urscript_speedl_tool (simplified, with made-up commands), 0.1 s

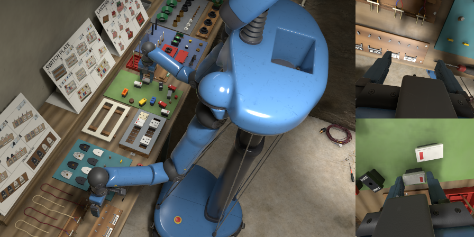R -11 1463 1407, 0 100 0, -96 0 29, 49. L -158 1380 599, 0 100 0, 28 0 96, 94. Base. Camera 1508, 9 79 61, 99 -11 0

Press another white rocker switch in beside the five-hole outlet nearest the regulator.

right: speedl(in_tool([0.000, 0.000, 0.000, 0.00, 0.00, 0.00]), a=5)
right: rq_move(162)
left: speedl(in_tool([0.000, 0.000, 0.000, 0.00, 0.00, 0.00]), a=5)
left: rq_move(0)
set_base([0.000, 0.000, 0.00])
